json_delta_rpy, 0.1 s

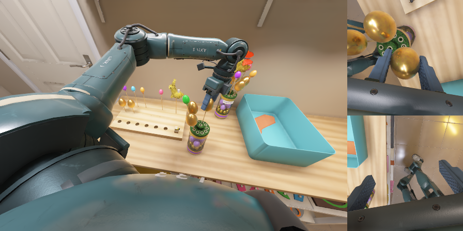R 409 -378 484, -1 0 -100, -70 -72 1, 110. L 474 157 282, -20 10 -97, 96 -17 -22, 44. Base. Head 37 46. Camera 94 49 600, 56 42 -72, 60 -80 0

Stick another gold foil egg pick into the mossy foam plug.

{"left": {"position": {"x": -1.6, "y": -0.2, "z": -3.7}, "grip": 0.36}}
